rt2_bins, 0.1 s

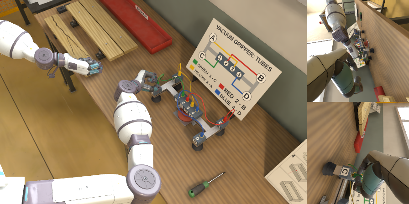R 839 54 132, 80 -34 -50, 39 92 1, 0, tips 26 44 133, 27 71 135, 9 56 78. L 635 294 194, 89 20 -42, -26 96 -10, 10, tips 24 -37 133, 26 -79 135, 9 -54 93. Camera 321 -635 1229, 32 46 -83, 82 -57 0

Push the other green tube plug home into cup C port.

0 127 128 125 128 128 128 255 128 129 128 128 127 128 128 128 128 128 128 128 128 128 128 234 128 128 128 128 128 128 128 128 128
